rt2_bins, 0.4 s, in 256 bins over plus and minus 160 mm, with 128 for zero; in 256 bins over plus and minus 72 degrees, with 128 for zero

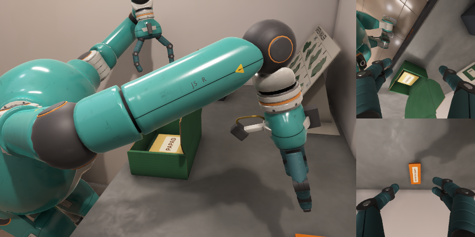R 667 -389 1002, 28 -3 -96, 13 99 0, 69, tips 0 -44 146, 12 43 147, -12 42 147. L 344 183 1054, 15 -19 -97, 93 36 7, 98, tips 0 58 146, 12 -57 147, -12 -57 147. Base. Camera 516 -779 1321, -10 89 -44, 99 8 -7

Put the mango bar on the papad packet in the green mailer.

0 171 117 91 127 127 128 113 128 128 128 128 128 128 128 128 128 128 128 128 128 128 128 56 128 128 128 128 128 128 128 128 128 128 128 128
